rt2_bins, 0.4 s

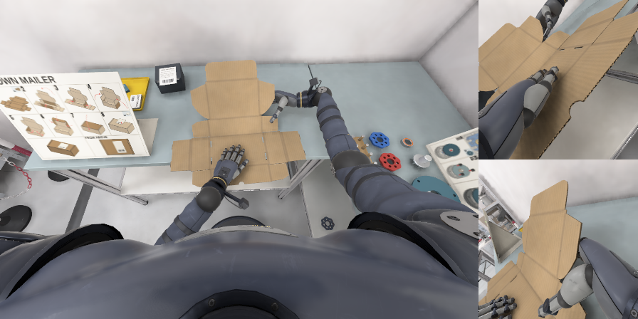R 588 -123 920, -46 80 -39, 87 50 0, 96, tips 15 -12 123, 21 96 126, 4 106 125, -13 107 122, -28 104 102. L 363 10 809, 28 -11 -95, -89 36 -30, 30, tips 55 -104 74, 27 -143 97, 4 -154 101, -18 -144 98, -40 -122 87. Base. Head -2 64. Camera 111 -3 1448, 44 -2 -90, -4 -100 0

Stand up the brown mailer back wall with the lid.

0 94 114 152 104 114 199 0 128 128 128 128 127 128 128 128 128 128 128 128 128 128 128 128 128 128 128 128 128 216 128 128 128 128 128 128 128 129 128 128 128 128 128 128 128 128 128 128 128 128
